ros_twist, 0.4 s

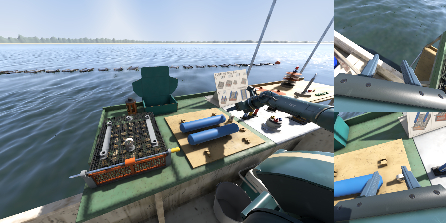R 465 -702 124, 73 -9 -68, -14 -99 -1, 56. L 513 404 197, 72 18 -67, 24 -97 0, 56. Base. Head -27 32. Camera 109 -41 486, 76 -39 -52, -46 -89 0

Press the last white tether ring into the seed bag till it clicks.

right_twist: {linear: {x: -0.004, y: -0.056, z: -0.030}, angular: {x: 0.00, y: 0.00, z: 0.00}}
right_gripper: {position: 0.056}
left_twist: {linear: {x: 0.000, y: 0.000, z: 0.000}, angular: {x: 0.00, y: 0.00, z: 0.00}}
left_gripper: {position: 0.056}
cmd_vel: {linear: {x: 0.000, y: 0.000}, angular: {z: 0.000}}
head: {pan: 0.00, tilt: 0.00}
